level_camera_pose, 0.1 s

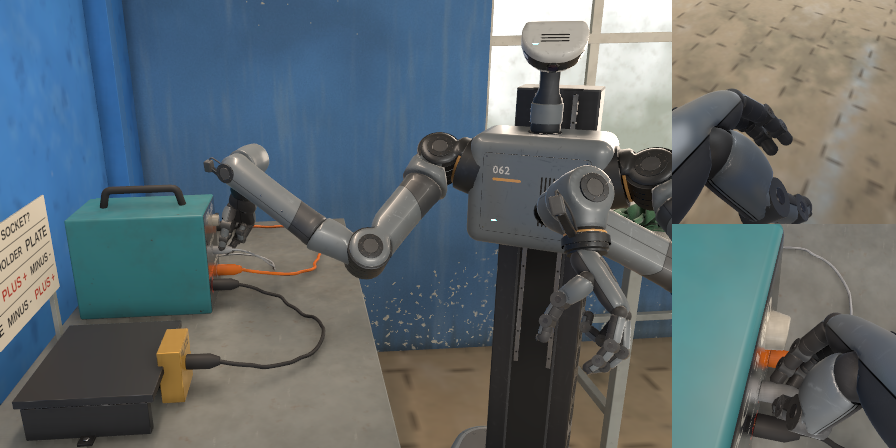R -281 497 1368, -40 81 -42, 13 50 86, 11, tips 12 36 121, 25 61 125, 6 65 124, -14 43 56. L 308 424 735, -55 81 -20, -69 -31 65, 54, tips 17 -11 124, 27 -82 125, 6 -82 125, -13 -40 67. Base. Camera 631, -1 31 95, 100 2 0
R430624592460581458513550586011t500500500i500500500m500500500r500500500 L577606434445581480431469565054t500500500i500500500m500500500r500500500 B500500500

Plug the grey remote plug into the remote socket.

R429624591459581458512550586000t513545470i498471485m500471485r500499500 L576606433446582480431469565054t499500500 B500500501
